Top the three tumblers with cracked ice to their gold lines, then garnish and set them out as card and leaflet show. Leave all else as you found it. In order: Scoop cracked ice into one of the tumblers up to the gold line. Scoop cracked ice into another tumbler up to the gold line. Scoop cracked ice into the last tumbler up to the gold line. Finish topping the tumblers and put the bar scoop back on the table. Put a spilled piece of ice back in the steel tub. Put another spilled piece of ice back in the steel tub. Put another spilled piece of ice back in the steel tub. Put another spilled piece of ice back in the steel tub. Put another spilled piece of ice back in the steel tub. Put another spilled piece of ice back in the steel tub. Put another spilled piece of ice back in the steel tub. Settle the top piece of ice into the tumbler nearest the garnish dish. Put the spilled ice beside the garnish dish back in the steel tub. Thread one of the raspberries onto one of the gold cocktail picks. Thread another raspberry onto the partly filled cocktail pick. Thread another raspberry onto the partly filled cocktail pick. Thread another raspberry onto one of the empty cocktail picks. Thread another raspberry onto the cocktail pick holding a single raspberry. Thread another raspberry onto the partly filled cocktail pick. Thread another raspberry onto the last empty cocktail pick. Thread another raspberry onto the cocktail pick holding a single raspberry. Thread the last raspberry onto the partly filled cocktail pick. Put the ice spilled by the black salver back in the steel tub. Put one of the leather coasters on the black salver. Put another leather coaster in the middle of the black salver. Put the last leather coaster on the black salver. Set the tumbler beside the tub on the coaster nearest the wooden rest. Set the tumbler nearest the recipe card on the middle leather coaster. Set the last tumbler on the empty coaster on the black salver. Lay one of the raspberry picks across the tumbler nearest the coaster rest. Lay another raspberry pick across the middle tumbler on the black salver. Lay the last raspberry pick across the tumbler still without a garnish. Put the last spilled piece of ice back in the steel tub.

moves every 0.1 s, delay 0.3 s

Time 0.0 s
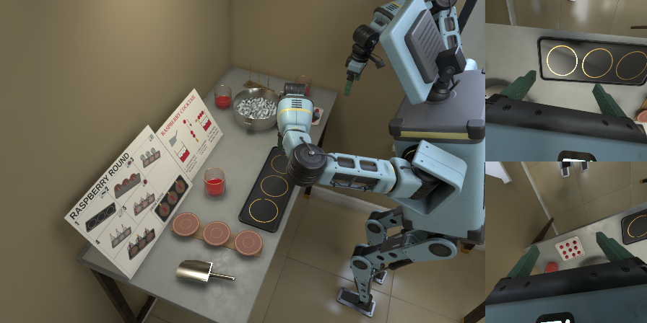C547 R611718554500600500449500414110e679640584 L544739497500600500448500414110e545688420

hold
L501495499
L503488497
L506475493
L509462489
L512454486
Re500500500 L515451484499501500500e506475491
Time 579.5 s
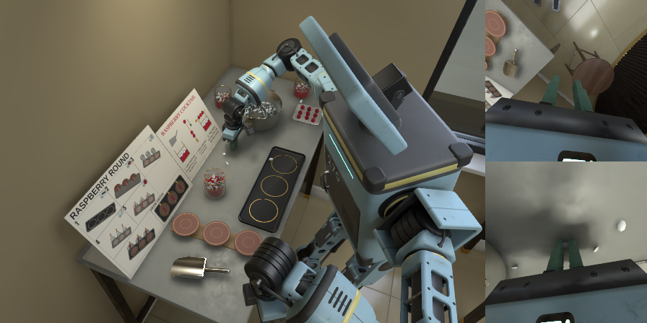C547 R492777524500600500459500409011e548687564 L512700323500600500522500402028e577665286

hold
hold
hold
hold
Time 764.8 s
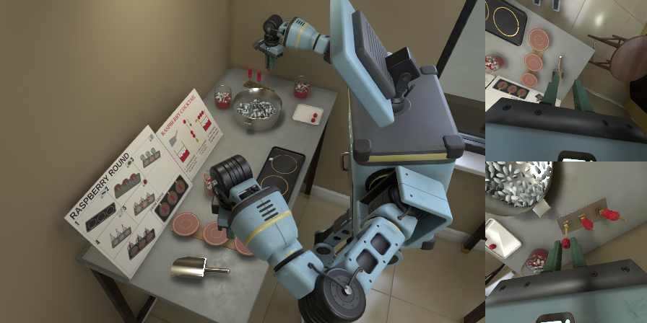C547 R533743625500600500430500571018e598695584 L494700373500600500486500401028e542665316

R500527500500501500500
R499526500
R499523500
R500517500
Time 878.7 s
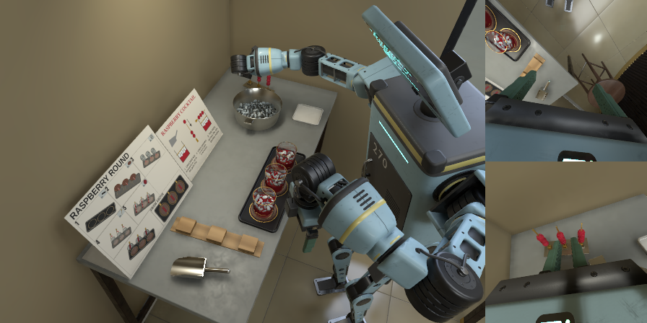C547 R520743621541559570587498451020e571695567 L537698373500600500520500402110e590655318

hold
hold
hold
R501503503
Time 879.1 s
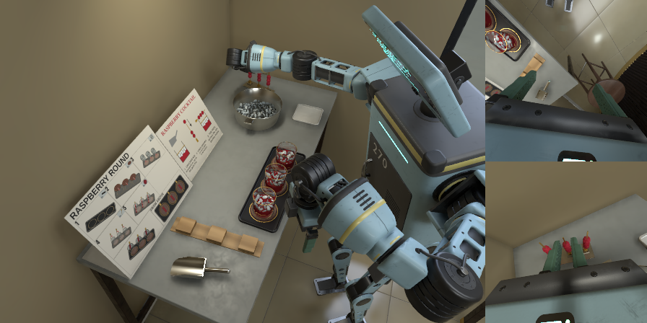C547 R520740627550557565579499439020e561695559 L537698373500600500520500402110e590655318

R502507507
R502510510500499501500
R503511512
R506510512
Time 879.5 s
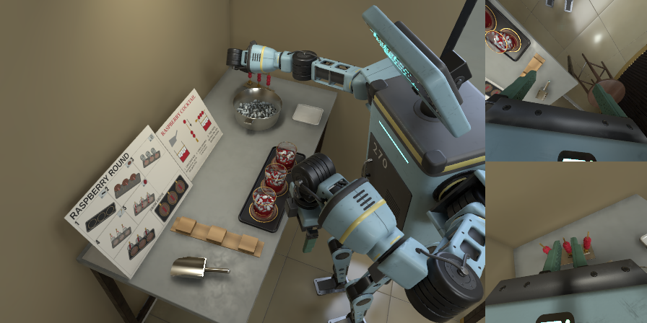C547 R520740628550557565580500439020e561695559 L537698373500600500520500402110e590655318

R505508509
R504506506
R503504504
R502502503
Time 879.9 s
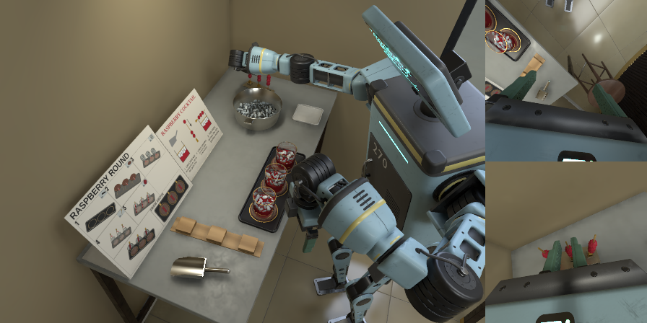C547 R522745633549557566580500440020e559697556 L537698373500600500520500402110e590655318

hold
hold
R499500499500500500480
hold
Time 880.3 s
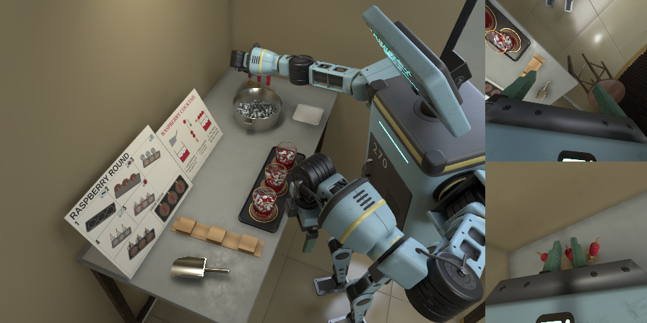C547 R523746635549557566580500440020e558698555 L537698373500600500520500402110e590655318

R500500500
hold
hold
hold
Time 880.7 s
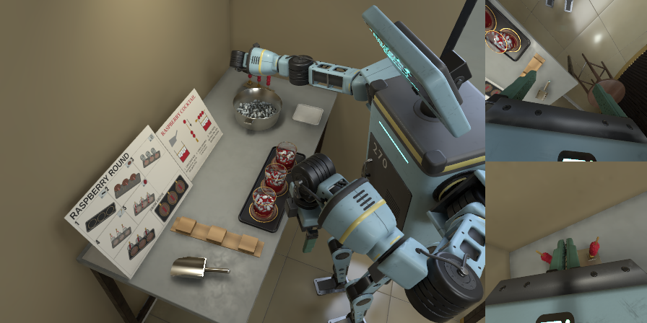C547 R523746635549557566580500440002e557698555 L537698373500600500520500402110e590655318

R500497500
R500494500
R500491500
R500489501
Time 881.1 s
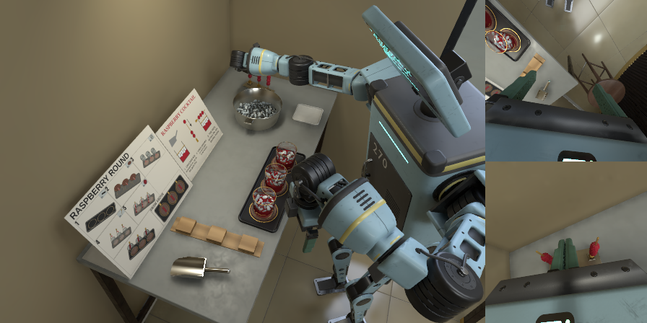C547 R523746635549557566580500440002e557698555 L537698373500600500520500402110e590655318

R500491500
R501494500
R501496500
hold
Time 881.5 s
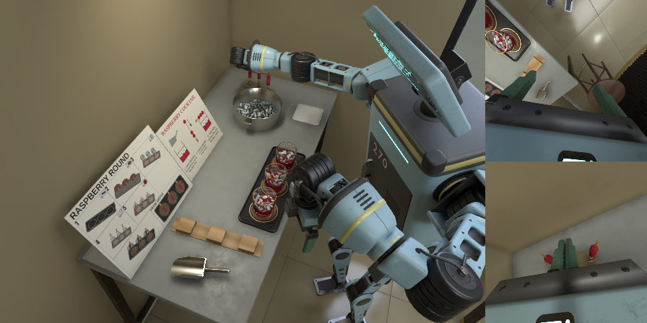C547 R523743635549558566580500440002e560696557 L537698373500600500520500402110e590655318

hold
hold
R497495499500499500500
R494489497499497500500
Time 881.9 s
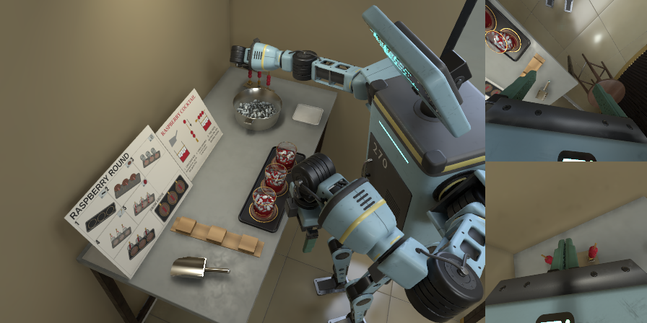C547 R523741635549558566580500440002e561695559 L537698373500600500520500402110e590655318

R487481492498493501500
R479474485497489502500
R472473478496486502500
R468475473496484502500
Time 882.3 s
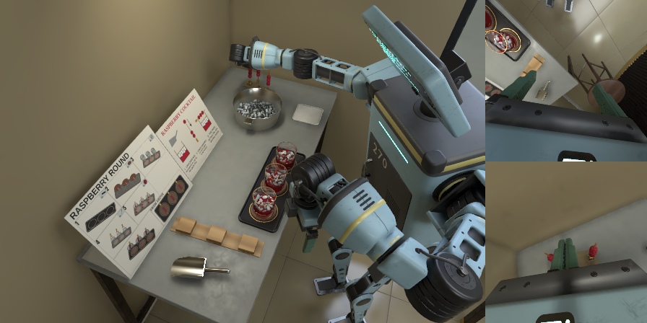C547 R521737634547558567582500443002e562694560 L537698373500600500520500402110e590655318

R468479469495483502500
R471482467495482502500
R475486465495482501500
R478489464495482501500
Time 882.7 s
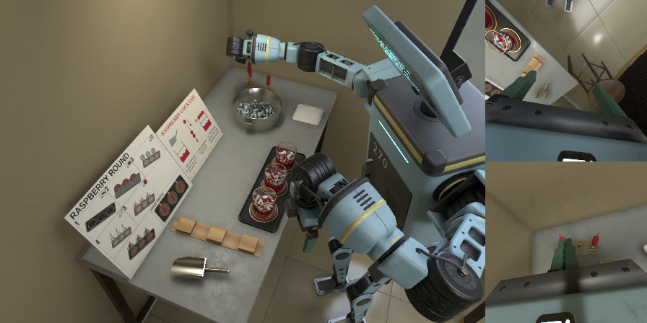C547 R508726623529564572593500463002e567689565 L537698373500600500520500402110e590655318

R479492463494482501500e505494504
R481495463494483500500e504494503
R484497464494483500500
R486499463494482500500
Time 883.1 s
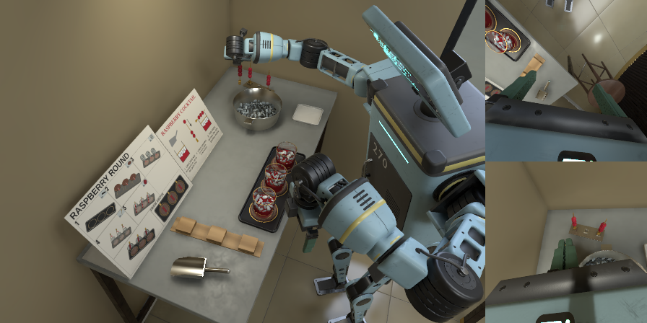C547 R497720607507570571600500490002e569687567 L537698373500600500520500402110e590655318

R488498463494482500500
R490500464494483499500
R492502464495483498500
R493502464495482498500
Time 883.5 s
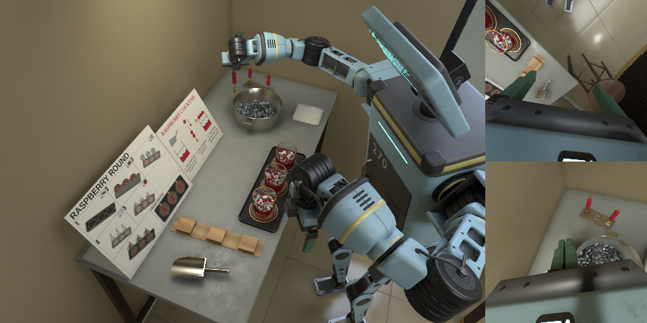C547 R490719590489576564599500517002e571685569 L537698373500600500520500402110e589655318

R494502465495482498500
R495503466495482498500
R497504466495482497500
R498503466495482496500
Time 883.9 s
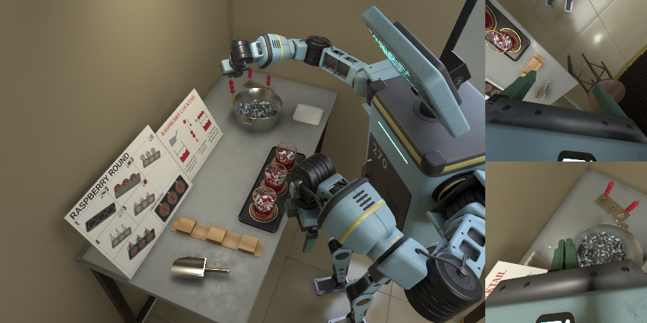C547 R487719574475581553590500543002e572685570 L537698373500600500520500402110e589655318

R499504466495482496500
R500504467495482497500
R501504469496483496500
R502504469497483496500
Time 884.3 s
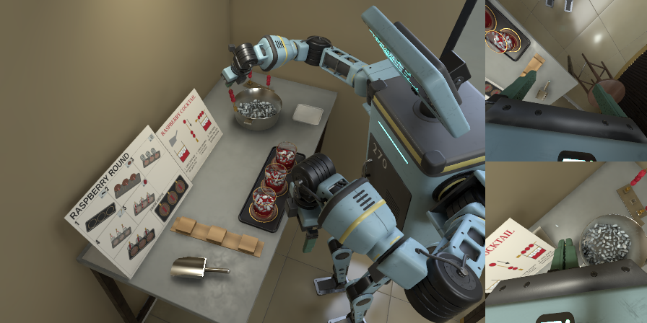C547 R486721559466586539575499566002e573686570 L537698373500600500520500402110e589655318

R502505469497482496500
R503505470497482495500
R504504470497482495500e497498498
R505504471497482495500
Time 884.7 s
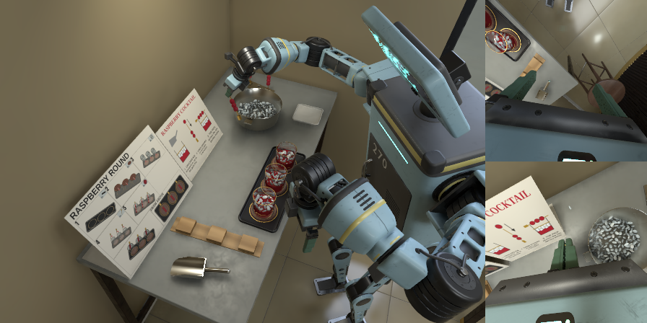C547 R486723545463589525555500584002e572686569 L537698373500600500520500402110e589655318

R506504472498482495500
R506506472498482494500
R506505473499483494500
R507504473499483495500
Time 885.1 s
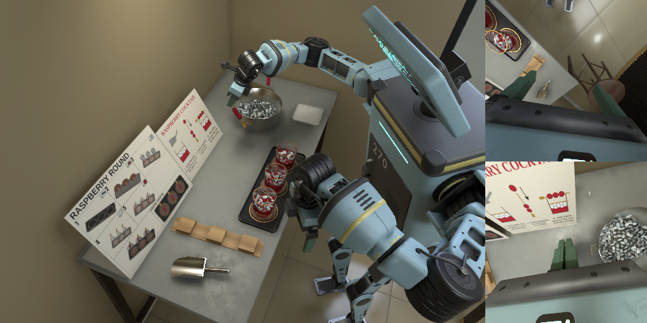C547 R488725532465593511529500596002e570686568 L537698373500600500520500402110e589655318

R508504474499482495500
R508505475500482495500
R508505475501482494500
R509505476501482494500
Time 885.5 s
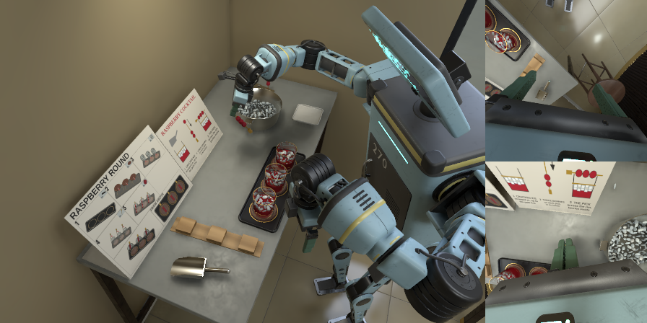C547 R491727520471596501503500600002e567687566 L537698373500600500520500402110e589655318

R509504477501483495500
R509504477501483495500
R509504478502482495500
R510505478502482495500
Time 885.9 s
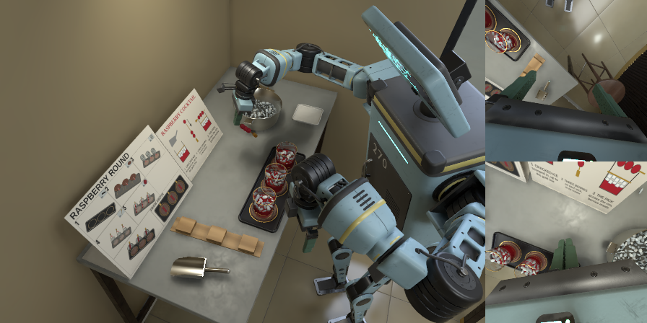C547 R495729509480598495475500597002e563689562 L537698373500600500520500402110e589655318

R510505478502483495500
R510504479503483495500e488498487
R510503480504482495500
R509503480503482496500
